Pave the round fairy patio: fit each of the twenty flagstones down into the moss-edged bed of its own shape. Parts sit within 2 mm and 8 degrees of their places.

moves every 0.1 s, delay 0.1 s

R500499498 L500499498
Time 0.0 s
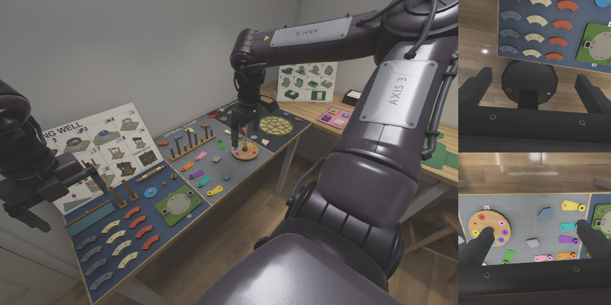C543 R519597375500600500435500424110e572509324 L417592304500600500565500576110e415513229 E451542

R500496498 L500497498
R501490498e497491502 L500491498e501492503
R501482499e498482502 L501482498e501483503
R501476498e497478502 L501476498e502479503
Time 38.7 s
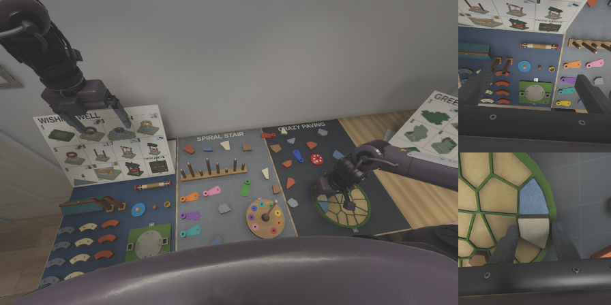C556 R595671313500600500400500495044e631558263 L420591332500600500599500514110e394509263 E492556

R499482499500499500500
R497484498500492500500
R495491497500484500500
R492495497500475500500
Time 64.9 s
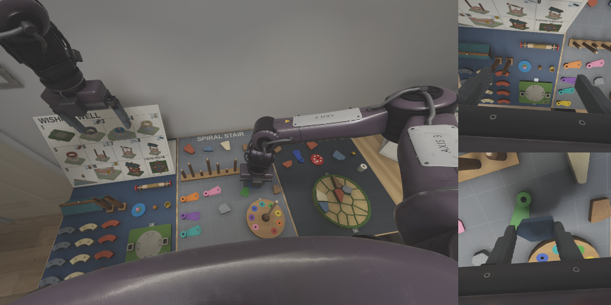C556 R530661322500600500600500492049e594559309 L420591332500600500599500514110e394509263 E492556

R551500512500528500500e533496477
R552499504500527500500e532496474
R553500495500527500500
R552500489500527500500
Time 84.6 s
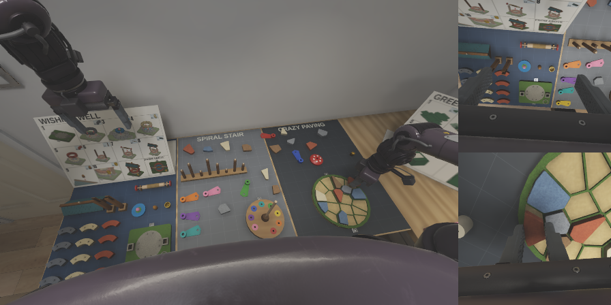C556 R630665326500600500432500427026e631554264 L419592332500600500599500514110e393509263 E492556

hold
R499504498
R500509498500501500500
R500509499
R499507499501500500510
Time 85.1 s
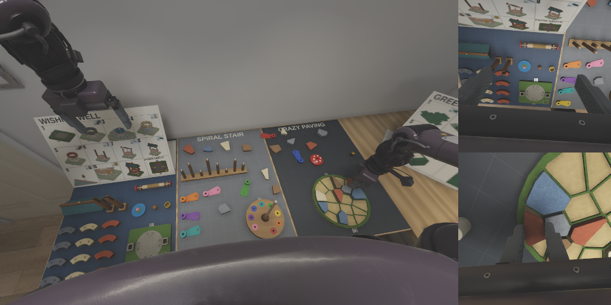C556 R630667325500600500431500427026e631554265 L419592332500600500599500514110e393510263 E492556

R499503499501500499507
hold
R499498499500500500500
hold
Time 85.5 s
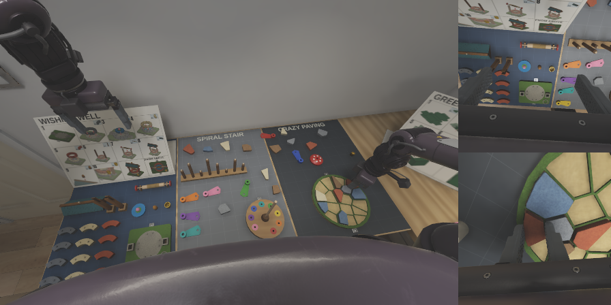C556 R630669325500600500431500427033e631555265 L419592332500600500599500514110e393510263 E492556

hold
hold
hold
R499490499
R497482500500499500523
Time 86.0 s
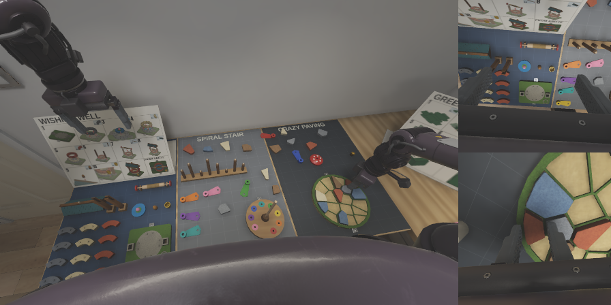C556 R630669325500600500431500427033e631555265 L419592332500600500599500514110e393509263 E492556

R486484507500494500500
R473492515500488500500
R463496523500486500500e492506524
R458498526500486500500e488508531
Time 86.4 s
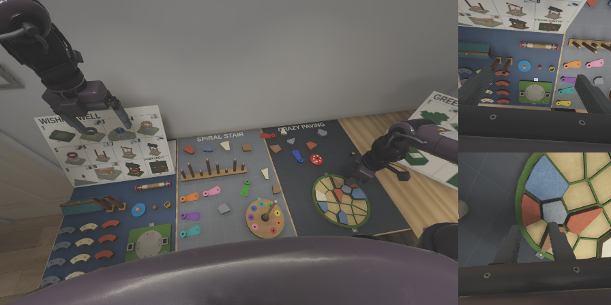C556 R624664329500600500438500421044e630555266 L419591332500600500599500514110e393510264 E492556

R457498528500486499500e486507531
R456500525500486500500
R456498526500486500500
R457499525500486500500
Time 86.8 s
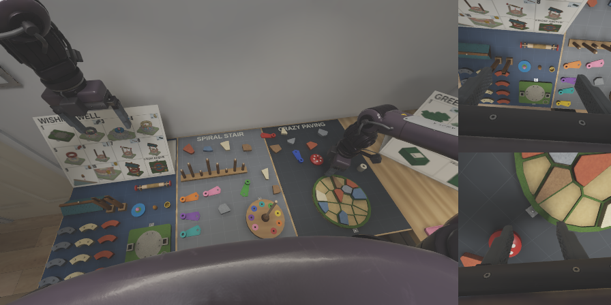C556 R606663341500600500457500410056e625557279 L420591332500600500599500514110e393509263 E492556

R457499526500486500500
R457499526500485500500
R457499526501485500500
R457499526501486500500
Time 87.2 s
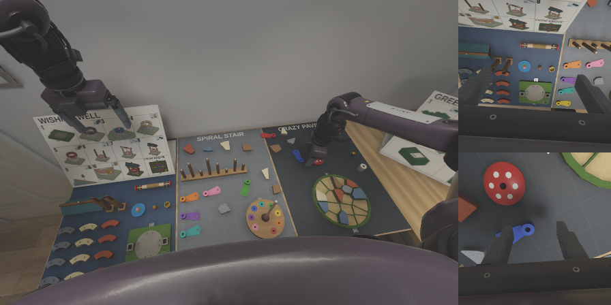C556 R587663353500600500478500402056e615561293 L420591332500600500599500514110e393509263 E492556

R457499526500486500500
R458499525500486500500
R464499521501486500500
R472500516501486500500
